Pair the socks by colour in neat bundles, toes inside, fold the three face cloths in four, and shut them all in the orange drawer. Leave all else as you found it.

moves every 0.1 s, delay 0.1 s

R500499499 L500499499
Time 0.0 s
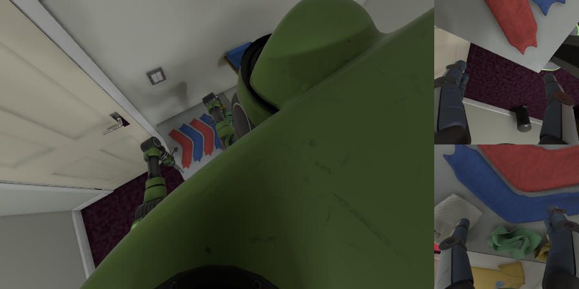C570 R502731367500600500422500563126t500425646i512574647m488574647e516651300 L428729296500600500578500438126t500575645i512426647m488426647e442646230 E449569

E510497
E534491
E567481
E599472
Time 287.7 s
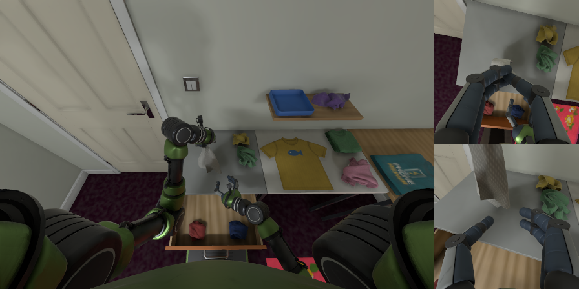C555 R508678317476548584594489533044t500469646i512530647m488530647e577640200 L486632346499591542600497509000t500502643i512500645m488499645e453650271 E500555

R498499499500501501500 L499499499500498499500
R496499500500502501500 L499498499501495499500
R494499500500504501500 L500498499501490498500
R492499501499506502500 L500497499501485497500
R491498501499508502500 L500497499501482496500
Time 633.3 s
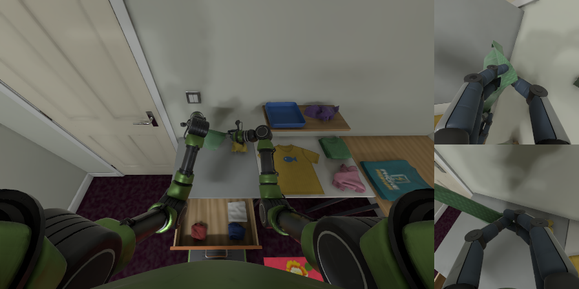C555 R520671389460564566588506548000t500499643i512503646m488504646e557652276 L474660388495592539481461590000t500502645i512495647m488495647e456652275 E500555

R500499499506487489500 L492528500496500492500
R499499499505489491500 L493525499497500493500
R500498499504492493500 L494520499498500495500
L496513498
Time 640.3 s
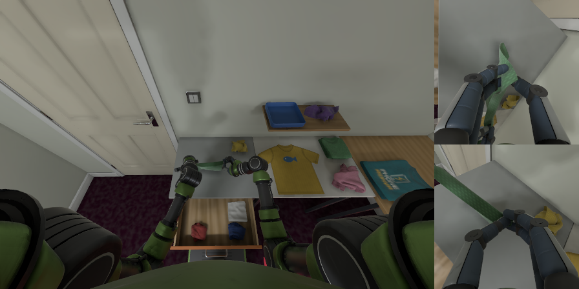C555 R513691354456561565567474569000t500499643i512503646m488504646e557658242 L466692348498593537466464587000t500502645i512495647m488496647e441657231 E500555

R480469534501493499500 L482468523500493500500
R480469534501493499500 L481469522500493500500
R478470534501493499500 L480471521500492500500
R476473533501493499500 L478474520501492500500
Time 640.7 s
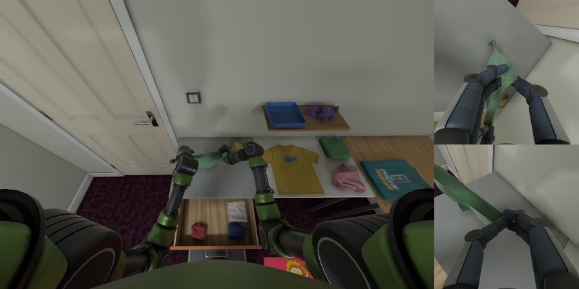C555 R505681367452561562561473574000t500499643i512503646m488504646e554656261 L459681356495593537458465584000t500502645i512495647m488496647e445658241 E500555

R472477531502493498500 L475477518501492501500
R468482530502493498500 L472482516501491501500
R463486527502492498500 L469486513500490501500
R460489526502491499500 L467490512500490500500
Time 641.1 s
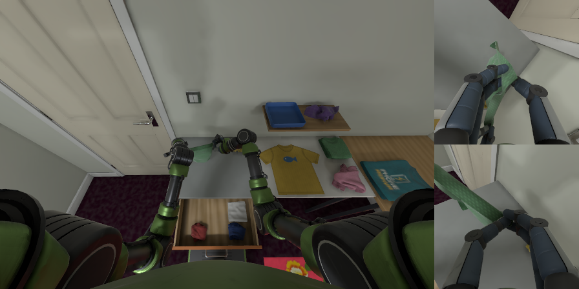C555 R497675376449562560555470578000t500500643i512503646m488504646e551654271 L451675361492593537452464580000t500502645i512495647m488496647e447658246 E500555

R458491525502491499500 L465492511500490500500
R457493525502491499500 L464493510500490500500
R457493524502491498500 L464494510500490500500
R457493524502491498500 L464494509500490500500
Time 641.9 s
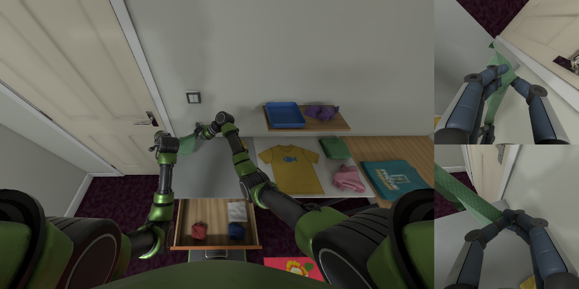C555 R467670393439561550536466587000t500500643i512502646m488504646e537637299 L427671369483593533434464566000t500501645i512495647m488496646e447657258 E500555

R470495517502493498500 L475495507500492500500
R477495513 L480496505
R486496507 L488497502500497500500
R493497502 L494498500
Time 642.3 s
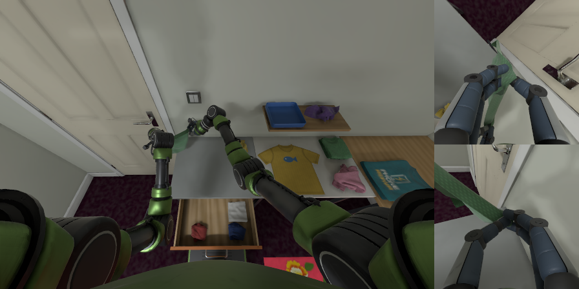C555 R459669398437562547531464588000t500500643i512502646m488504646e532629307 L420670371481593532430465562000t500500644i512494647m488496646e446656261 E500555

R498498500500499500500
hold
hold
hold
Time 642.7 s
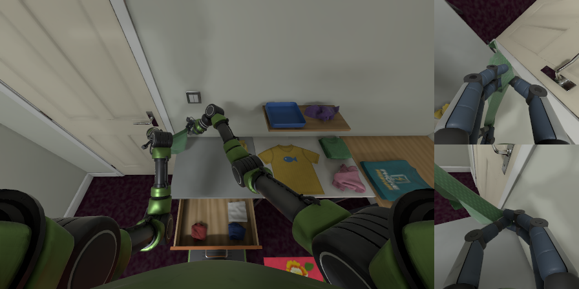C555 R458669399437562547530464588000t500500643i512502646m488504646e531628308 L419670371481593532429464561000t500500644i512494647m488496646e446656262 E500555

hold
hold
R501499498
hold
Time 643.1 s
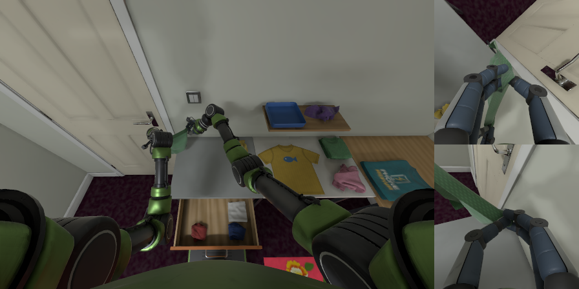C555 R458669399437562547530464588000t500500643i512502646m488504646e531628308 L419670371481593532429464561000t500500644i512494647m488496646e446656262 E500555

hold
hold
hold
hold
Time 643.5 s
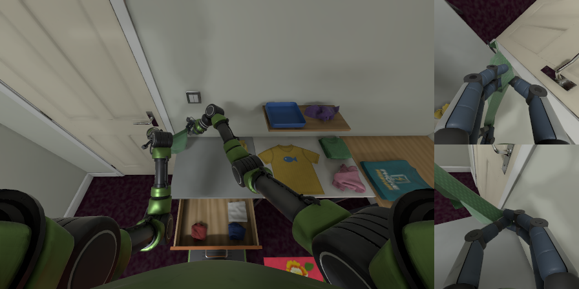C555 R458669399437562547530464588000t500500643i512502646m488504646e531628307 L419670371481593532429464561000t500500644i512494647m488496646e446656262 E500555

hold
hold
hold
hold
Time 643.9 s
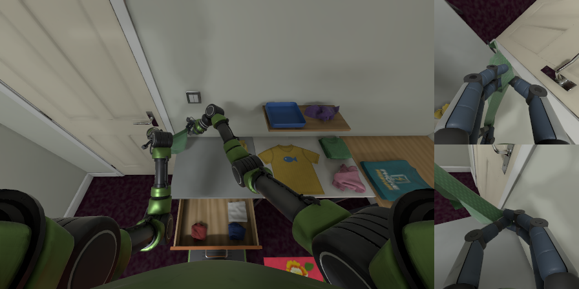C555 R458669399437562547530464588000t500500643i512502646m488504646e531628307 L419670371481593532429464561000t500500644i512494647m488496646e446656262 E500555

hold
hold
hold
hold
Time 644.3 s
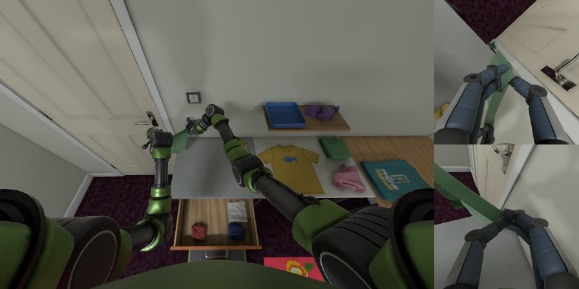C555 R458669399437562547530464588000t500500643i512502646m488504646e531628307 L419670371481593532429464561000t500500644i512494647m488496646e446656262 E500555

hold
hold
hold
hold
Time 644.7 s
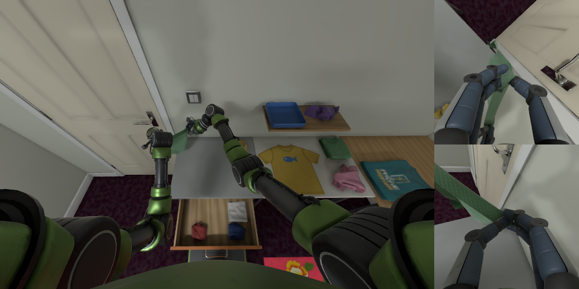C555 R458669399437562547530464588000t500500643i512502646m488504646e531628307 L419670371481593532429464561000t500500644i512494647m488496646e446656262 E500555

hold
hold
hold
hold
R496501496 L497501495500499500500
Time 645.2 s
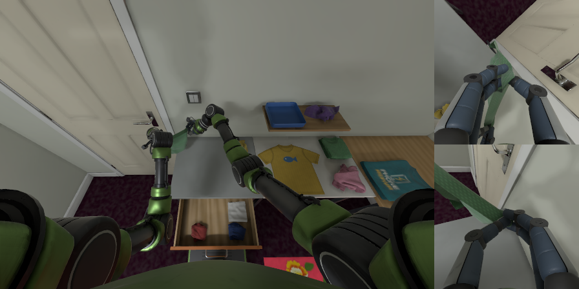C555 R458669399437562547530464588000t500500643i512502646m488504646e531628307 L419670371481593532429464561000t500500644i512494647m488496646e446656262 E500555

R490504493501499500500 L492503490500498500500
R483507488501497500500 L486507484501496500500
R478509485501495499500 L482509479501495500500
R473511482502494499500 L479511476501494500500
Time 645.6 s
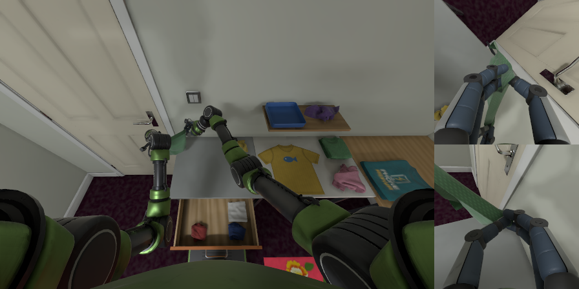C555 R454671397436561546528463589000t500500643i512502646m488504646e530628307 L416672368480593532428464559000t500500644i512494647m488496646e445656259 E500555

R471513481502494499500 L477513474500493500500
R473516481502495499500 L478517474500493501500
R477519482501495499500 L481520475500494501500
R484525484 L487525479
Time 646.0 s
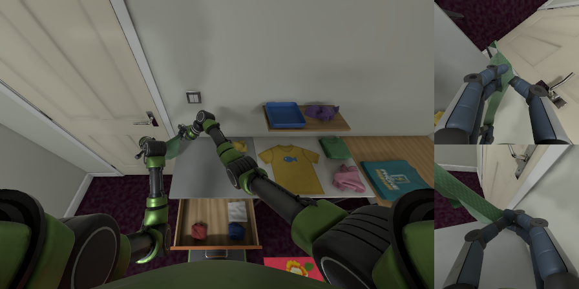C555 R445676391434561543522461589000t500500643i512502646m488504646e526627306 L409676360478593531424464554000t500500644i512494647m488497646e445657253 E500555

R491529486 L494529482
R499532487 L501533484500499500500
R505533486 L506534485500499500500
R512532485501499500500 L513532484500499500500
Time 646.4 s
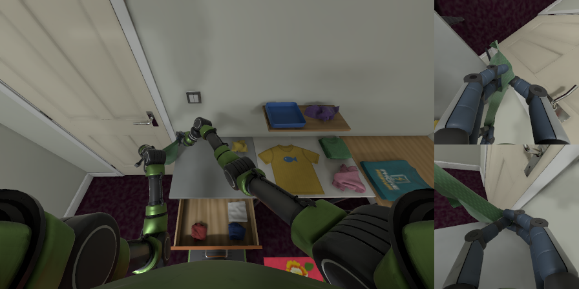C555 R440687387433562541520461590000t500500643i512502646m488504646e522628305 L405688354477593530422464552000t500500644i512495647m488496646e445658244 E500555

R518529483 L519529483
R524526481 L524526482500499500500
R527523481500499500500 L527524480
R529522480500499500500 L529522479500499500500
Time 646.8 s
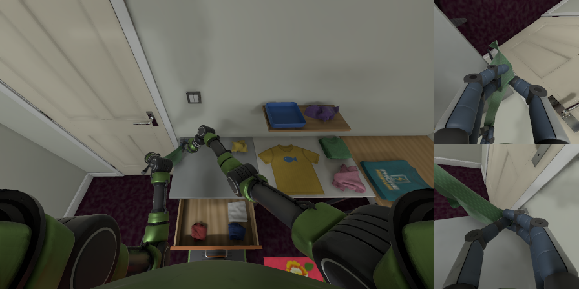C555 R446696381433562541519461590000t500500643i512502646m488504646e526635300 L412697349477593529422464551000t500500644i512495647m488496646e446658237 E500555

R529521480 L531521479500499500500
R530520480501499500500 L531520479500499500500
R530519480 L532519479
R531518480500499500500 L532519478500499500500
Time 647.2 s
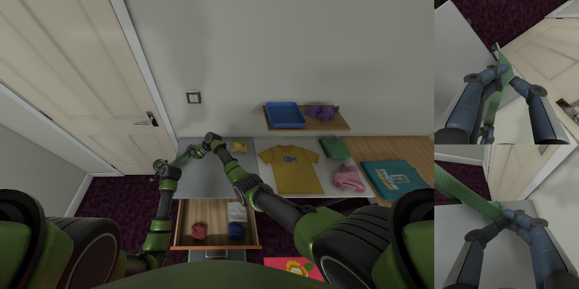C555 R458703375433561541518460590000t500500643i512502646m488504646e534642292 L423704342476593529422464550000t500500644i512495647m488496646e446657230 E500555

R531518479500499500500 L532518478
R532517479 L532518478500499500500
R532517479 L532517479
R532516478 L532516479
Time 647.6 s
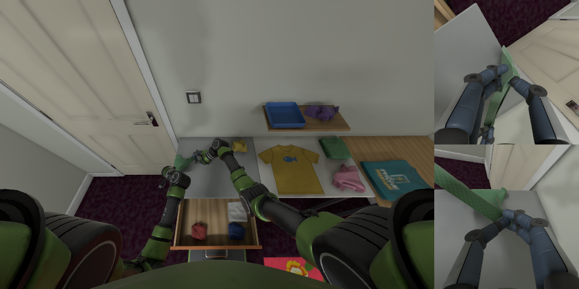C555 R466708369432561540518460590000t500500643i512502646m488504646e539646286 L432709336476592529421464550000t500500644i512495647m488496646e443656227 E500555

R532515478 L531515479
R533515477500501500500 L531514479500501499500
R533514477 L531514479500502499500
R533514477500502500500 L531514480
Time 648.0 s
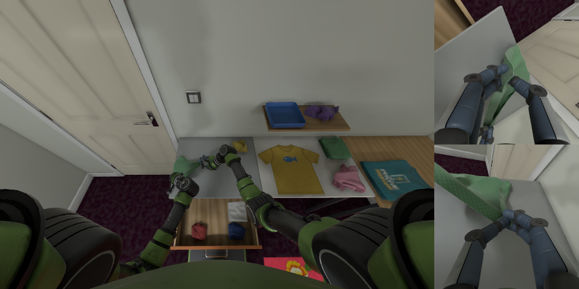C555 R478714362433561541518460590000t500500643i512502646m488504646e546652275 L444715329476592530421464550000t500500644i512495647m488496646e438656225 E500555

R533513477 L530514481500502500500
R533512476499503501500 L529512482500504500500
R533511476499504501500 L528511482499505500500
R533511475499506501500 L527510483499507500500
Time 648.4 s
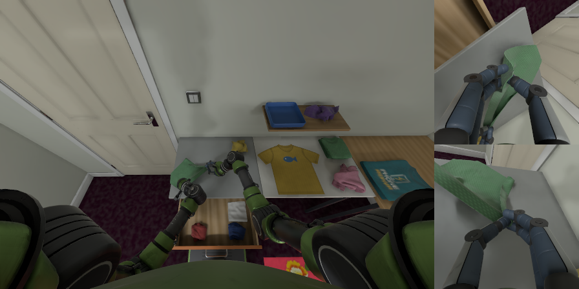C555 R487718355433561542521461590000t500500643i512502646m488504646e550654268 L452719324477592531423463552000t500500644i512495647m488496646e436656226 E500555

R533510475499507501500 L526510484500507499500
R533509474499507501500 L525510484500508500500
R532509474499507501500 L524509485500508500500
R531509473498508501500 L523509486500509500500
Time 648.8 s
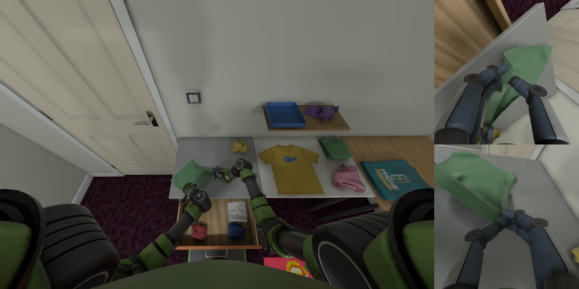C555 R499721347436561547529463588000t500500643i512502646m488504646e555657254 L461722319479592532428463559000t500500644i512495647m488496647e431655227 E500555

R530509472498509501500 L521508488500510499500
R529508470498511502500 L518508489499513499500
R527508468497514503500 L516508491499516500500
R525507467497516503500 L514508492500518500500
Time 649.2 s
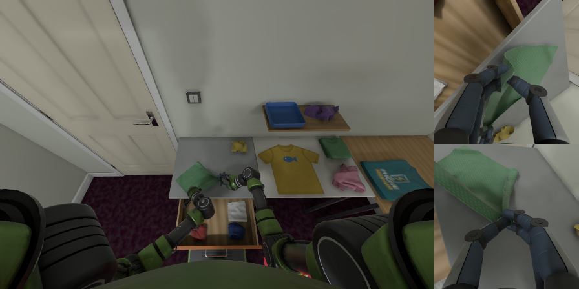C555 R508724339440561551538465586000t500500643i512503646m488504646e556658245 L467725316483593534435464567000t500500644i512495647m488496647e429655227 E500555

R524507466497517503500 L513507493500519500500
R522506465497517503500 L511507494500519500500
R520507464497517503500 L509506495500519499500
R516506464497518504500 L508506496500520499500
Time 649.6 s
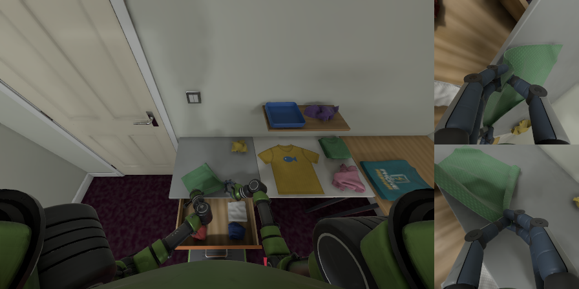C555 R517727327449561560556470577000t500499643i512503646m488504646e557656227 L472728314491593537452464580000t500500644i512495647m488496647e425654225 E500555

R513506464497518504500 L505506497500521500500
R509506466498519504500 L504506498500521500500
R507505468498518504500 L502505498500520500500
R505505472498514504500 L502504498501517500500
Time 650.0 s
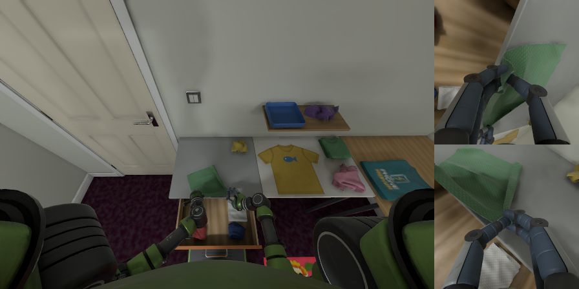C555 R520729318458561567570475567000t500499643i512503646m488504645e557654216 L473730313499593537470464588000t500500644i512495647m488496647e423652222 E500555

R504503478499510503500 L501503498501512500500
R502502486499506502500
R501501493 L500501500500503499500
hold
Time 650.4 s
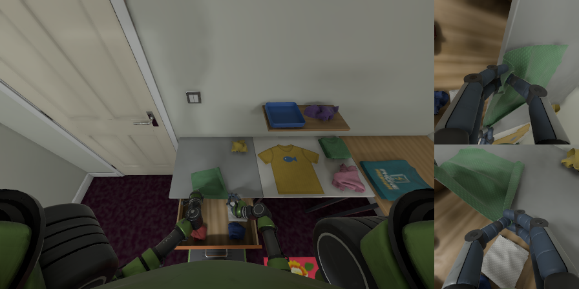C555 R519732309464561570578478559000t500499643i512503646m488504645e556652205 L472733311504593538480464591000t500500644i512495647m488496647e420653215 E500555

L500500500500501500500
hold
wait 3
R500500501 L500500501
hold
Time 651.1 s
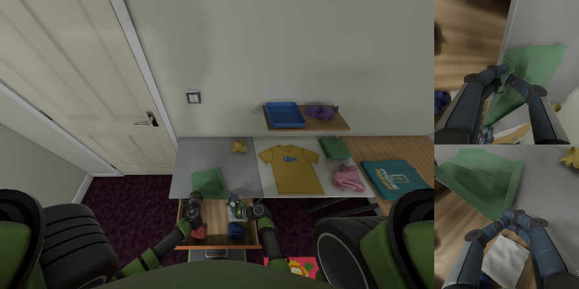C555 R521730311464561570578478558000t500499643i512503646m488504645e558650207 L474731313504593538482464591000t500500644i512495647m488496647e422651218 E500555

hold
hold
L500500500
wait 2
R499503498t500522485i500482489m500482490
R499505497t500505495i500497496m500497496
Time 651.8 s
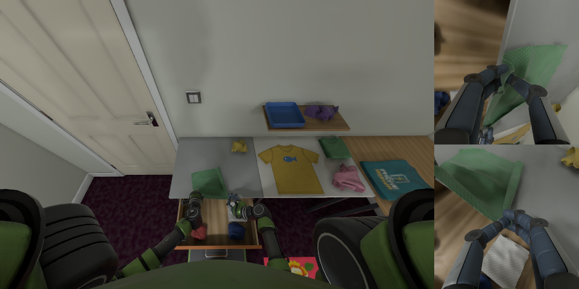C555 R521730311464561570578478558000t500499643i512503646m488504645e558650207 L474731313504593538482464591000t500500644i512495647m488496647e422651218 E500555

R499506496500500499500t500484501i500514500m500513500
R499506496t500478502i500518501m500519501
Rt500473504i500521502m500521503
Rt500483502
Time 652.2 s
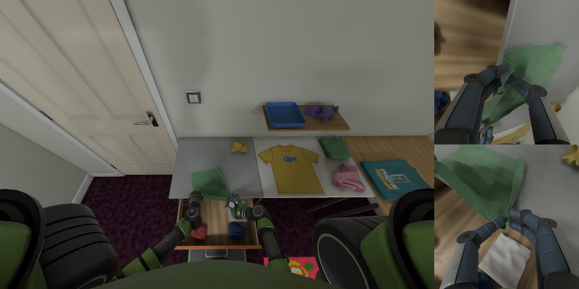C555 R521732310465562570578478558020t500481645i512518646m488519646e559650207 L474731313504593538482464591000t500500644i512495647m488496647e422651218 E500555

R500501499t500494501i500506501m500505501
Ri500501500
Rt500502500i500499500m500498500
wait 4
R503498497
R506496495499500500500
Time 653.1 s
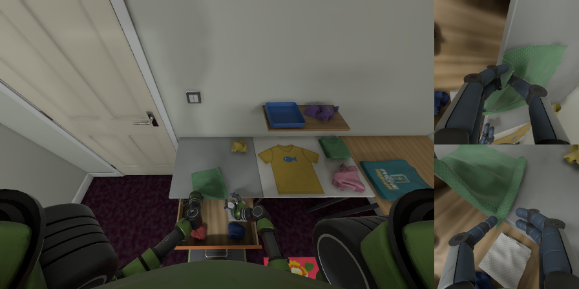C555 R521732310465562570578478558031t500475645i512524647m488523647e558650207 L474731313504593538482464591000t500500644i512495647m488496647e422651218 E500555

R509493491497500499500
R512490489496500499500
R514488487496500498500
R515486488495501498500
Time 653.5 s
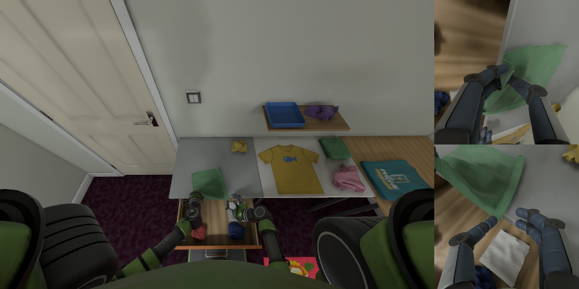C555 R524730307465564569578479559031t500475645i512524647m488523647e555648203 L474731313504593538482464591000t500500644i512495647m488496647e422651218 E500555

R515483490492504500500
R513480491489507503500
R512479494487509504500
R510479496487510505500
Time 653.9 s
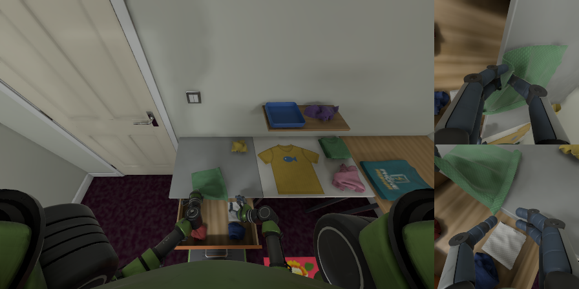C555 R528725304467569565580483558031t500475645i512524647m488523647e551647201 L474731314504593538482464591000t500500644i512495647m488496647e422651218 E500555

R508482498489509504500
R506485498492507503500
hold
hold
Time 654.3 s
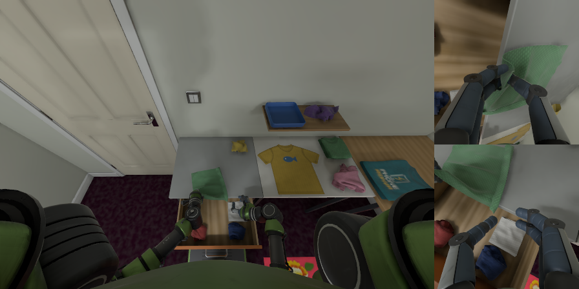C555 R531719302471576558586495550031t500475645i512524647m488523647e548646199 L474731314504593538482464591000t500500644i512495647m488496647e422651218 E500555

hold
R500499500499500500500
hold
hold
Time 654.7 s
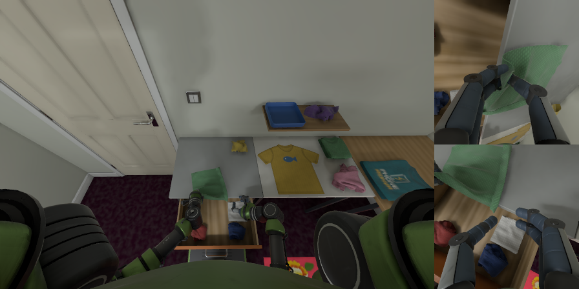C555 R532718302471576558587496550031t500475645i512524647m488523647e548646199 L474731314504593538482464591000t500500644i512495647m488496647e422651218 E500555

hold
R496499507499501499500t500499500i500501500m500502500
R491499514496502498500
R485498523492505496500
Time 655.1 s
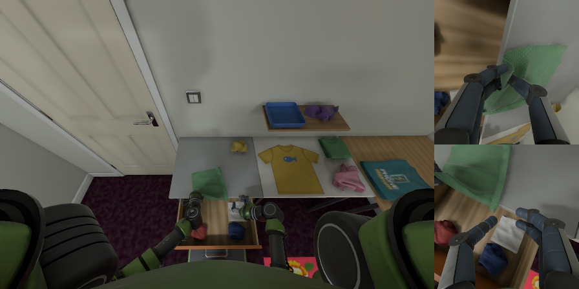C555 R531718303472577557587496549031t500475645i512524647m488523647e551647200 L474731313504592538482464591000t500500644i512495647m488496647e422651218 E500555

R480498529488507494500
R476497535486508493500
R473497538485509492500
R470498540484510492500
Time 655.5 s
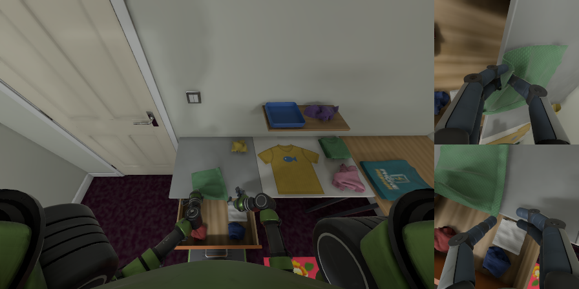C555 R524720309479584549589496545033t500474646i512524647m488525647e558653206 L472733311504592538481464591000t500500644i512495647m488496647e421653215 E500555

R469500541484510492500
R469504542483509492500
R469508542483509492500
R469512543482508492500
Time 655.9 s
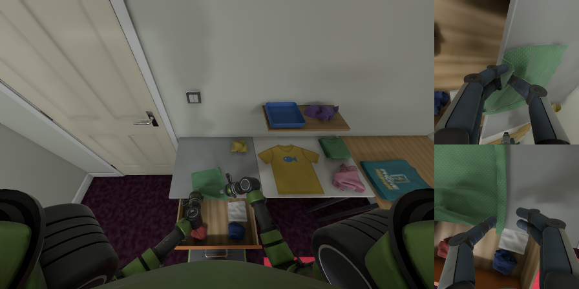C555 R517719324492593535593494536033t500474646i512524647m488525647e561656228 L474731313504593538482464591000t500500644i512495647m488496647e422651217 E500555

R470515542482508492500
R472516540483508493500
R474515536484507493500
R478512530487506495500
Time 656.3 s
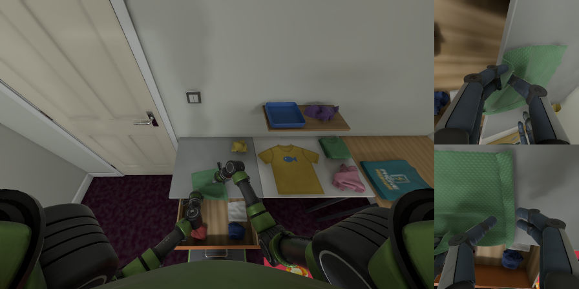C555 R507724337503599516596492528033t500474646i512524647m488525647e553657253 L474731313504593538482464591000t500500644i512495647m488496647e422651217 E500555

R483509523491504496500
R489505514
hold
hold
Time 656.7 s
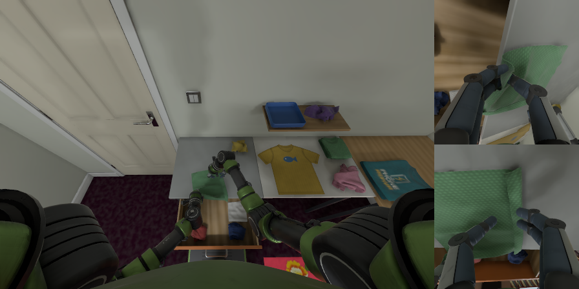C555 R501728346510600503597490524033t500474646i512524647m488525647e546653270 L474731313504593538482464591000t500500644i512495647m488496647e422651217 E500555

hold
R501500499
hold
hold
hold
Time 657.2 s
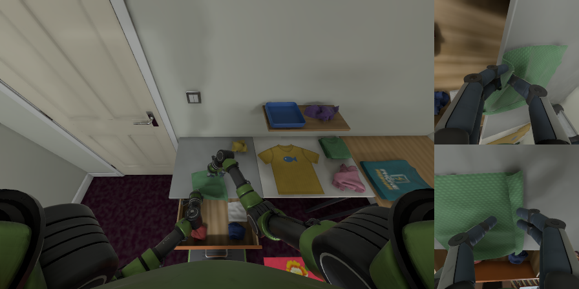C555 R501728346509600503597490524033t500474646i512524647m488525647e545653271 L474731313504593538482464591000t500500644i512495647m488496647e422651217 E500555

R501500498
hold
hold
hold
R500502499
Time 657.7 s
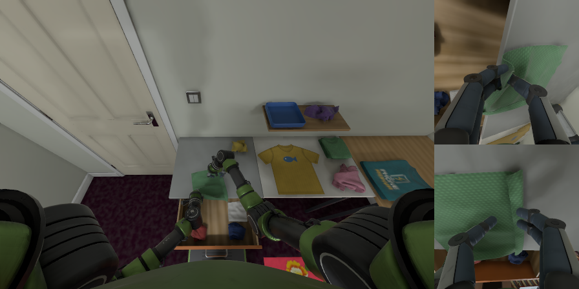C555 R501728346509600503597490524033t500474646i512524647m488525647e545653271 L474731313504593538482464591000t500500644i512495647m488496647e422651217 E500555

R499505499
R498508499499500501500
R498510499499500502500
R499512499
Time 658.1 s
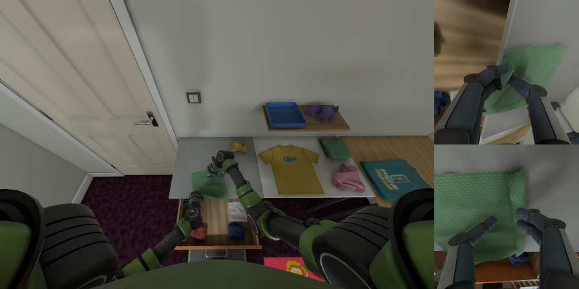C555 R500730346509600502597491524033t500474646i512524647m488525647e545653271 L474731313504593538482464591000t500500644i512495647m488496647e422651217 E500555

R499513498
R500512498
R500509499
R500506499
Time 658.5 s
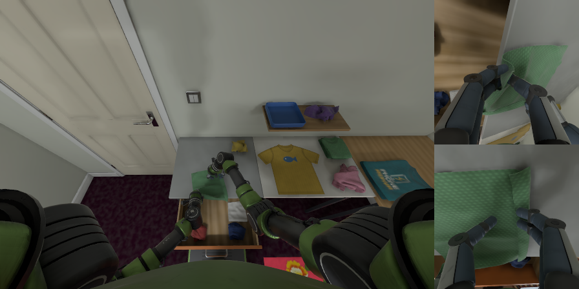C555 R500734346508600502597492524033t500474646i512524647m488525647e545653272 L474731313504593538482464591000t500500644i512495647m488496647e422651217 E500555

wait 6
R500501499
hold
hold
hold
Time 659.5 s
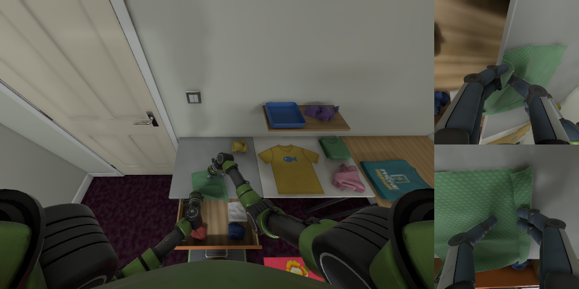C555 R500735346508600502597492524032t500475645i512524647m488525647e545653273 L474731313504593538482464591000t500500644i512495647m488496647e422651217 E500555

R501500500t500490501i500508500m500508500
R502500500t500479500i500516500m500516500
R503500500t500467499i500524500m500524500
R504501500500500501500t500458496i500527500m500527500
R505501500t500458493i500525499m500524499
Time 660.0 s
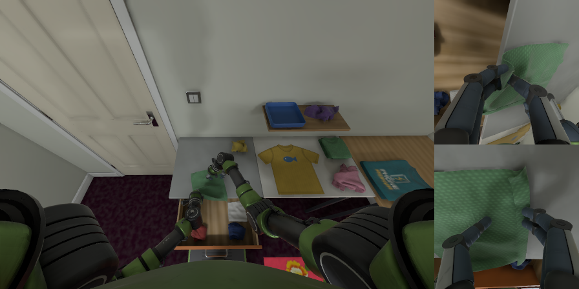C555 R500735346507600502597493524071t500454645i512542647m488542648e545653273 L474731313504593538482464591000t500500644i512495647m488496647e422651217 E500555

R506500500t500468492i500516499m500516499
R505499500500500501500t500484495
R505499500t500508504
R505500500t500517507
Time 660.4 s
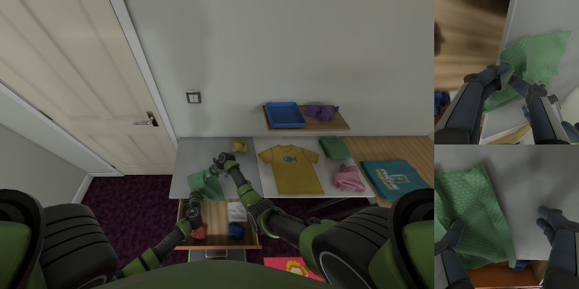C555 R502735346506600502597494524126t500418638i512561647m488561647e546653273 L474731313504593538482464591000t500500644i512495647m488496647e422651217 E500555

R506501500t500517506
R506501500500500501500t500510503
R506502500t500506501
R505502500t500505501
